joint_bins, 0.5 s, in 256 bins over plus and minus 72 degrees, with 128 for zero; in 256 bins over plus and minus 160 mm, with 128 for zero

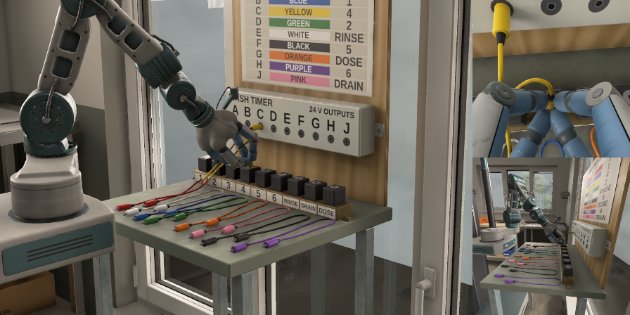R joints -57 90 12 134 -20 -6 112, 580 -3 89, 70 -5 -71, -55 -67 -50, 7, tips 0 -18 156, 17 0 156, 0 8 153, -10 0 154. Torso joints 577. Base. Camera -643 -1367 523, 64 73 -23, 75 -66 -2

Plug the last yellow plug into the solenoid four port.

128 128 128 128 128 128 128 47 128 115 134 147 128 136 128 148 137 108 128 136 128 128 128 128
